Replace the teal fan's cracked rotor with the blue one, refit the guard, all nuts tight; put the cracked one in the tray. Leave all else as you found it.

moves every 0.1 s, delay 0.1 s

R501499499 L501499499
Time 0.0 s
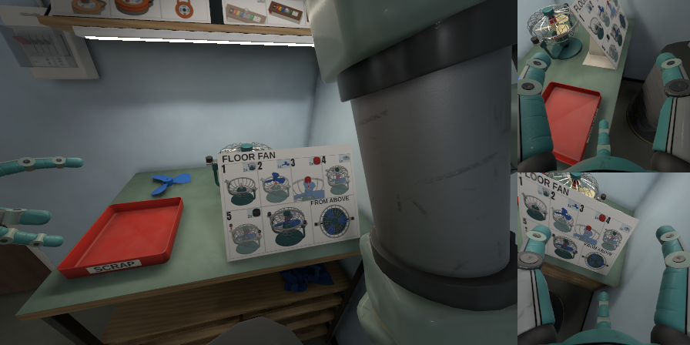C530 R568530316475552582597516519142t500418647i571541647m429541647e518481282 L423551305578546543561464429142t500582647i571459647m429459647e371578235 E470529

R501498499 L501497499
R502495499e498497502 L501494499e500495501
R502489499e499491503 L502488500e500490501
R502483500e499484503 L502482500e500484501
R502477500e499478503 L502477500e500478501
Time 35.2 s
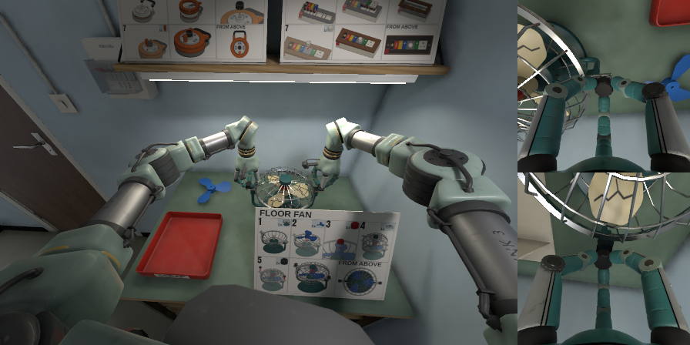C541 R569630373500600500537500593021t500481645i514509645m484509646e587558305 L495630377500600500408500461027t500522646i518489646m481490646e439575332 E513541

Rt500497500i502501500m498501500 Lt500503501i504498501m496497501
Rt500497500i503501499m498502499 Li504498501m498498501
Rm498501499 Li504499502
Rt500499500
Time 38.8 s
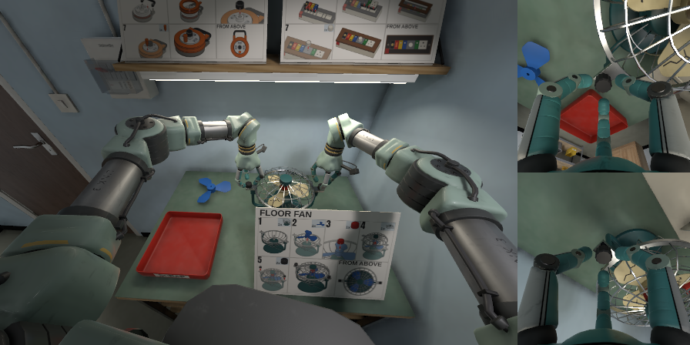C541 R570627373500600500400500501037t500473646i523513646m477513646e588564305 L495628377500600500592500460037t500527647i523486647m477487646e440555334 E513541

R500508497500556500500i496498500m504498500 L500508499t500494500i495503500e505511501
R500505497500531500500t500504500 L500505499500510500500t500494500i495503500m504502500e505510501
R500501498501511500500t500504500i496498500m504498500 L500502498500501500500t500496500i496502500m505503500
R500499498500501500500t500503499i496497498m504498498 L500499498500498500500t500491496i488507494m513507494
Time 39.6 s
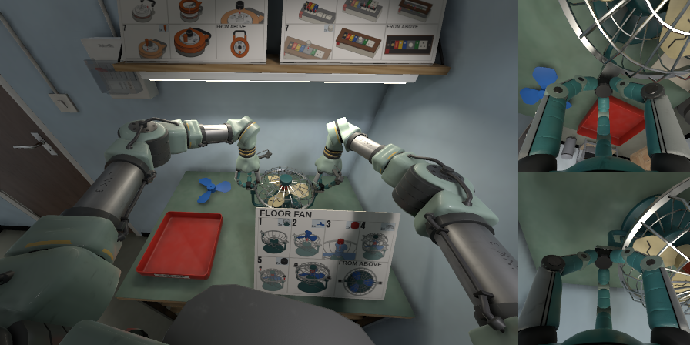C541 R570630373500600499408500539021t500481645i516509645m484509645e588566304 L495630377500600500587500450023t500519647i517491647m482489647e440557334 E513541

R500498497500433500500t500528482i466480472m535481472 L500499498500442500500
R500498498500425500500t500527483i468480474m534482473 L500499498500435500500
R500497498500422500500t500528482i468478472m536482471 L500499498500432500500m502503499
R500497498500421501500t500527483 L500498498500431500500i498500499
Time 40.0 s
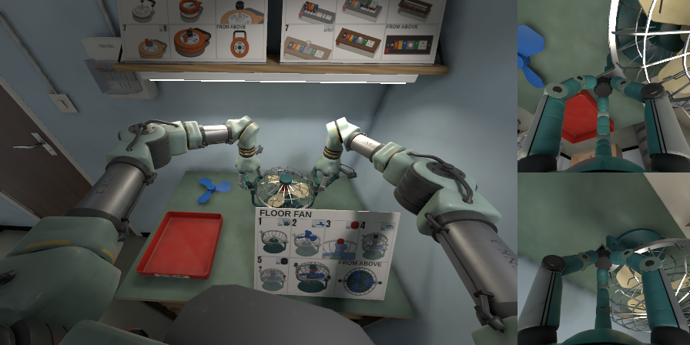C541 R570630373500600499406500465019t500483645i514510645m484507645e588564305 L495630377500600500599500513024t500520647i518490647m483489647e439559334 E513541

R500497498500420501500i469478473m536483472 L500498498500431500500
R500497498500420501500m535484473 L500498498500431500500i497500499m501503499
R500497497501420500500 L500498498500431500500t500499499
R500497497501420500500t500526484i469479474 L500498498500431500500i496500499m501503499
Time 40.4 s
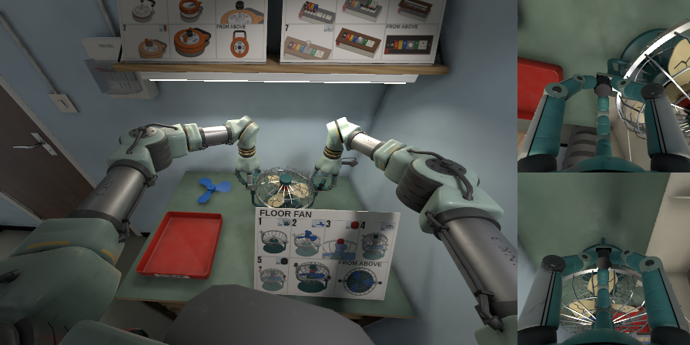C541 R570630373500600499466499406019t500483645i514510645m484508645e588562305 L495630377500600500563500577024t500520647i518490647m483490647e439561333 E513541

R500497497501420500500 L500498498500430500500
R500497497500420500500 L500498498500430500500
R500497497500420500500 L500498498500431501500i496500499m502503499
R499497497500420500500 L501498498500431501500e507513500
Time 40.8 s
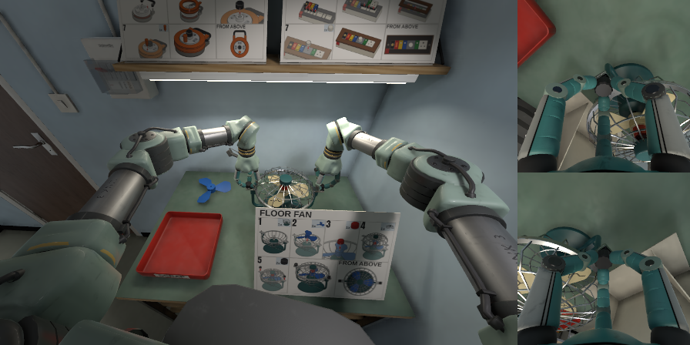C541 R570630373500600500550500413019t500483645i514509645m484508645e588561305 L495630377500600500493500600023t500520647i517490647m483491647e439564333 E513541

R500497497500420500500 L501498498500431500500t500498499i496500499
R500497497500420500500 L501498498501431500500
R500497497500420500500 L500498498501431500500
R500497497500420500500 L500497498500431500500i495500499m502501499
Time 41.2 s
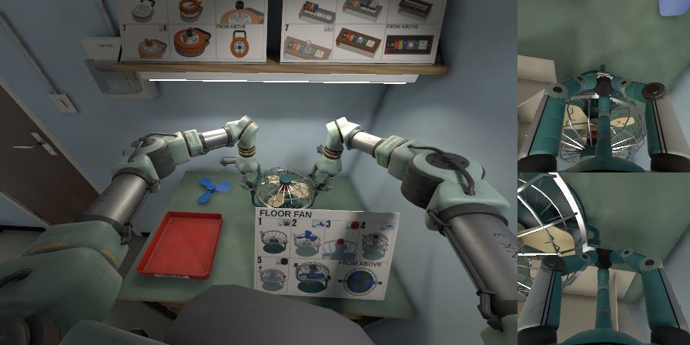C541 R570630373500600500598500482019t500483645i514509645m484508645e588559305 L495630377500600500427500568023t500520647i517490647m483491647e439568333 E513541

R500497497500419500500i470479475m534484474 L500497498500430500500
R500497497500420500500 L500498498500430500500t500497499
R500497497500420500500 L500498498500430500500m503501498
R500498497500424500500 L500498498500434500500i496500498e508516499
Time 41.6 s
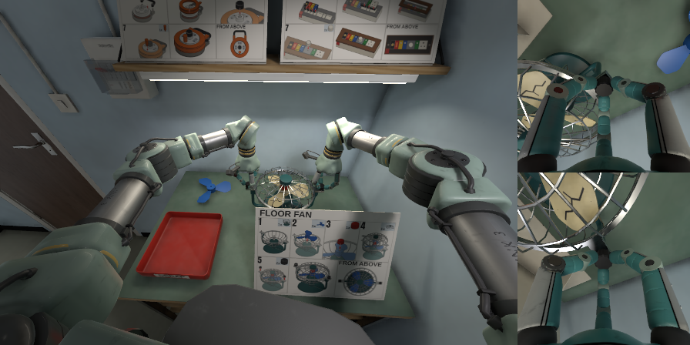C541 R569630373500600500577500564019t500483645i514509645m484508645e587558305 L495630377500600500400500499023t500520647i516490647m483491647e439572332 E513541

R500498497500444500500 L501498498500452500500t500497499
R500497497500467500500t500520489i476483482m527487482 L501497498500472500500
Rt500507497i491494495m510495495 L501495499t500496499i496501498
Rt500499500i501500500m499500500 L501493498
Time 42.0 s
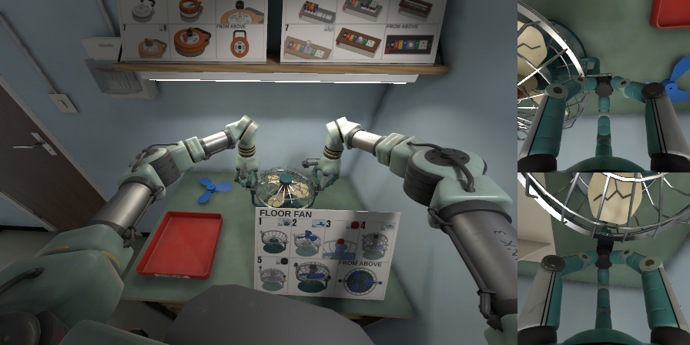C541 R570630373500600500538500593020t500482645i515509645m484508645e587557305 L495630377500600500409500458023t500520647i516490647m483491646e439575332 E513541

Rt500498500i502501500m499501500
Rt500497500i503501500m498502500 Lt500496499m504502499
Ri502501500 L500495498i497502499
Ri502501500
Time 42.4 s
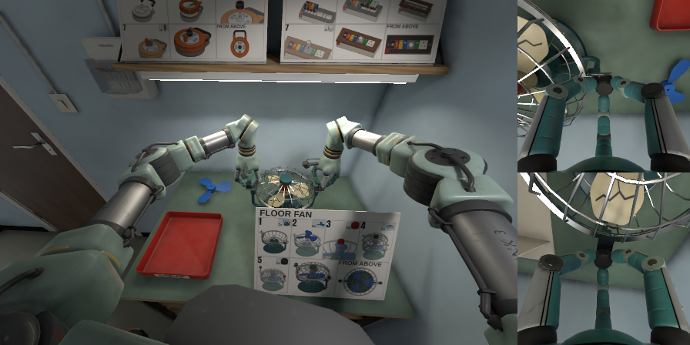C541 R569629373500600500537500593026t500478645i517511645m481510645e587557305 L495629377500600500410500457023t500520647i516490646m483490647e440574332 E513541

R501498497m499501500
Rt500498500i503501500m498502500
R501497497500502500500t500497501i503501501m497502501
R501494496500512500500t500497501i504501501m497502501 Lt500495498m505502498
R501490496500523500500t500497501i503501501
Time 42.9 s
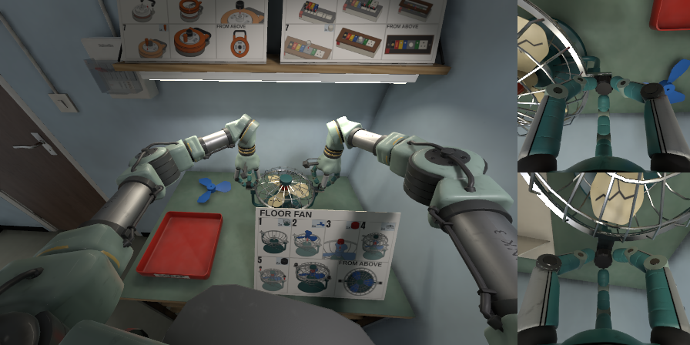C541 R570629373500600500538500593032t500476646i520512646m479512646e587557305 L495629377500600500409500457023t500520647i516490647m483490647e439574332 E513541

R501490496500532500500
R500494497500536500500 Lt500495497i497503498
R500502497500538500500
R500508497500536500500t500504500i497499500m503499500e494514503
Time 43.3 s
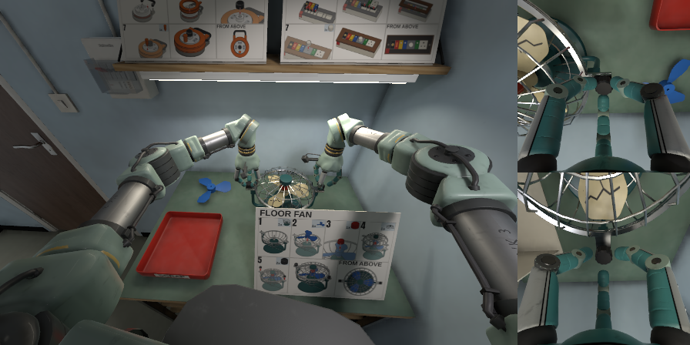C541 R570627373500600500566500575036t500474646i522513646m478512646e587556305 L495629377500600500409500457023t500519647i516490647m483490647e439574332 E513541

R500508497500525500500i496498500m504498500e493513502 Lm505503497
R501505497500513500500t500505500e495510502
R501501497500503500500t500504500i496498500m504498500e494506502
R500499497500498500500t500504498i496497498m505498498e494505502 Li497503498
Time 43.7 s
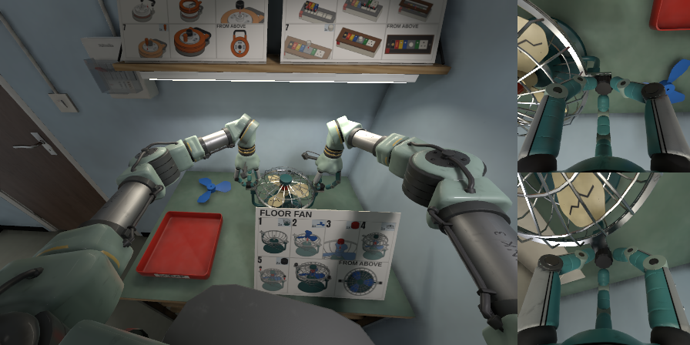C541 R570629373500600500583500555028t500479646i519511646m481511646e587558305 L495628377500600500410500457022t500519646i517490647m484490646e439574332 E513541

R500499496500497500500t500516493i481489490m519489490 Lm504503498
R500498497500494500500t500525485i469482477m531482477
R500498497500482500500t500529482i466480472m534480472 Li497503499m504504498
R500497497500467500500t500527483i467481473m533481473
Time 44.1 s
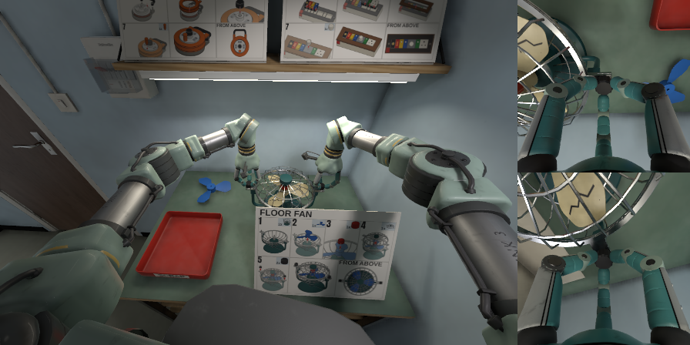C541 R570629373500600499581500559019t500482645i515509645m485509645e587558305 L495628377500600500409500457022t500519646i517491646m483490646e439574332 E513541

R501497497501456500500t500526484i469482475m532482475 Lt500495498
R501497497500453500500t500525485i470482476m531482475
R501498497500464500500i470482477m531482476
Rt500524486 Lm505503498
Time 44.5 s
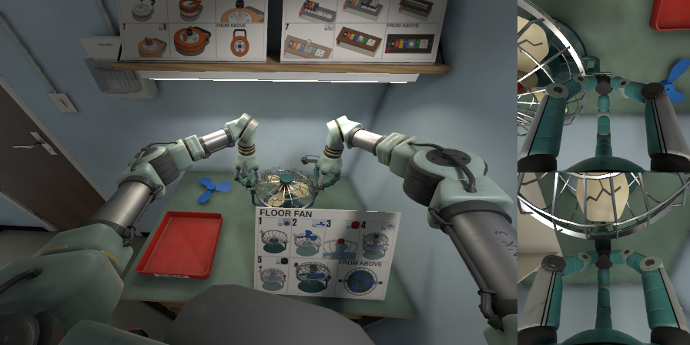C541 R570629373500600500547500588019t500483645i515509645m485509645e587557305 L495628377500600500409500457022t500519646i517491647m483490647e439574332 E513541

R500496497
R500494497m530483477
R500494496i471482478
hold
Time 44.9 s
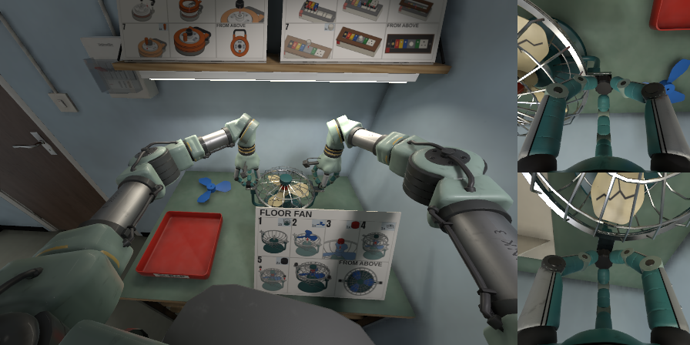C541 R570628373500600500536500593019t500483645i515509645m485509645e587557305 L495628377500600500409500457022t500519646i517491647m483490647e439574332 E513541

hold
hold
Lt500500499i501500498m501501498
Lt500504499i505498498m497499498
Lt500505499i506497499m496498499
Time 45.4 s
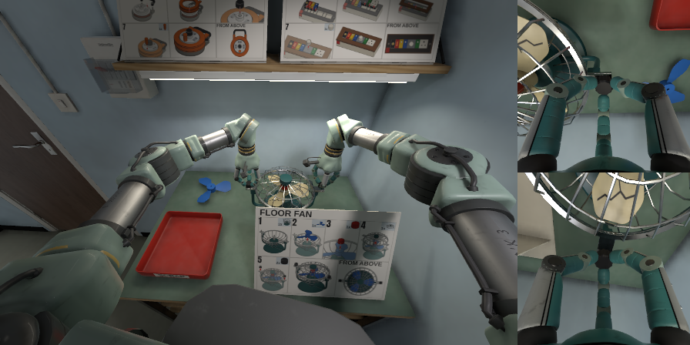C541 R570628373500600500536500593019t500483645i515509645m485509645e587556305 L495628377500600500409500457023t500520646i517491646m483490646e439574332 E513541

Lt500505499m495498499
Lt500504501i503497501m496497501
Li501498501
L500499499500503500500
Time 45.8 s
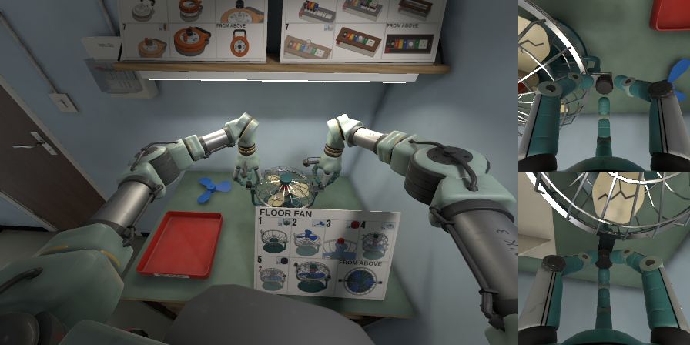C541 R570628373500600500536500593019t500483645i515509645m485509645e587557305 L495628377500600500409500457035t500526646i522487646m478488645e439574333 E513541

L500497499500518500500m499499501
L500494498500535500500
L500494498500548500500
L500497498500554500500
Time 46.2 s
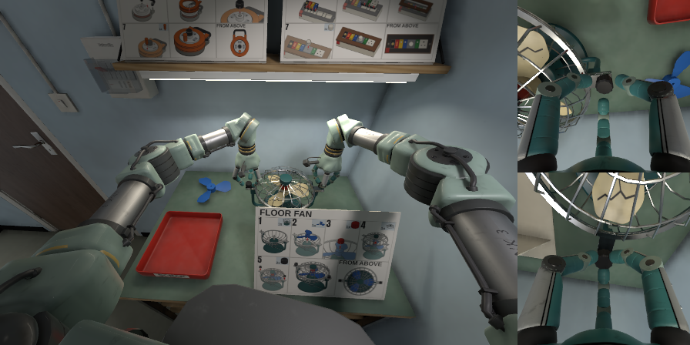C541 R570628373500600500536500593019t500483645i515509645m485509645e587557305 L495627377500600500402500478037t500526647i523486646m477487646e439571333 E513541

L500503499500556500500
L500508498500554500500t500496500i497502500m503502500
L500507498501539500500t500495500m504503500
L500504498501521500500t500495500i497502500m504503500
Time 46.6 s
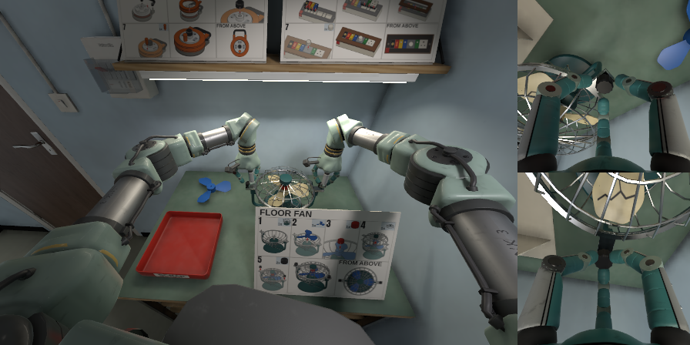C541 R570628373500600500536500593019t500483645i515509645m485509645e587557305 L495628377500600500407500536034t500525647i522487646m478487647e439569333 E513541

L500501498500507500500t500496500i497502500m504503500
L500499498500500500500t500497500i497502500m503502500
L500499498500497500500t500496498i495503498m505503497
L500499498500493500500t500486493i484510491m517510490
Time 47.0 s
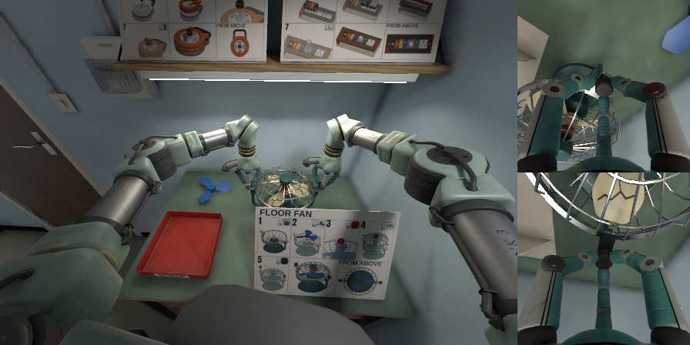C541 R570628373500600500536500593019t500483645i515509645m485509645e587557305 L495629377500600500411500546025t500520647i518489646m482490647e439569333 E513541

L500499498500476500500t500479488i476514484m525514483
L500498498500457500500t500479489i476514484m525515483
L501497498500442500500t500481490i478513486m523514485
L500497498500435500500t500480489i476513484m524515483
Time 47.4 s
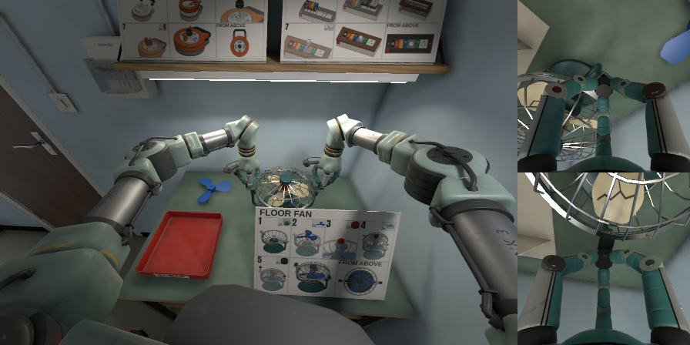C541 R570628373500600499536500593019t500483645i515509645m485509645e587556305 L495630377500600500402500519020t500518645i516492645m485490645e439571333 E513541

L500497498500432500500t500478488i474513483m525517482
L501497498500431500500
L500498498500431500500t500476486i471515479m527519479
L500499498500434500500t500473483i468517475m530520475
